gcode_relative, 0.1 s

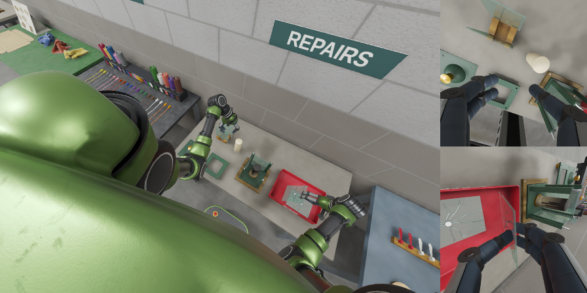R 465 -275 167, 10 67 -73, -5 74 67, 0, tips 0 -7 143, 12 6 146, -12 5 147. L 565 280 251, 0 0 -100, 32 -95 0, 46, tips 0 32 145, 12 -31 146, -12 -30 146. Base. Camera 89 35 1018, 40 26 -88, 54 -84 0

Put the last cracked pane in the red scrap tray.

T1 G91 G1 X0.3 Y-1.1 Z-10.8
T2 G91 G1 X0.0 Y0.0 Z0.0 A0.0 B0.0 C0.0 S45.1
